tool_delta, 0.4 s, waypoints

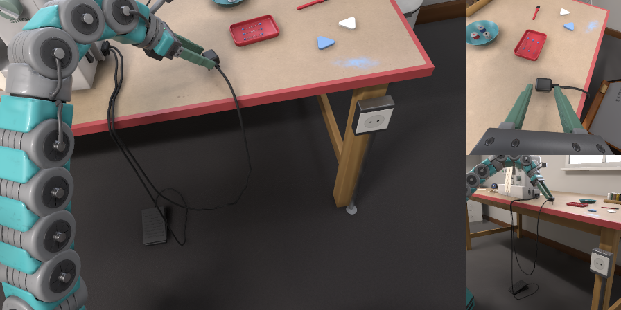R -134 573 652, 55 77 32, 49 2 -87, 45. Camera 1379, -10 82 56, 99 12 0

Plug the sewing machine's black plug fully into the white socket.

R501500500500500500455
